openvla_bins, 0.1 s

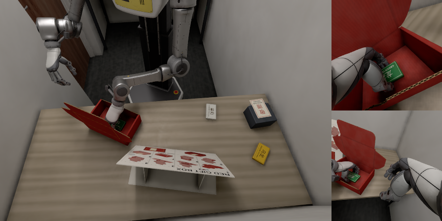R -475 -163 860, 33 55 77, -35 83 -44, 49, tips 13 18 134, 25 84 136, 6 83 135, -11 84 131. L -287 67 969, -6 45 89, 41 -80 44, 54, tips 13 -15 134, 25 -85 135, 7 -85 135, -11 -85 131. Base. Camera 899, -1 -48 -88

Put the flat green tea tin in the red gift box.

128 128 128 128 128 128 121 128 128 128 128 128 128 128 128 128 128 128 128 128 128 128 128 128 128 135 128 128 128 128 127 128 128 127 128 128 127 128 128 128 128
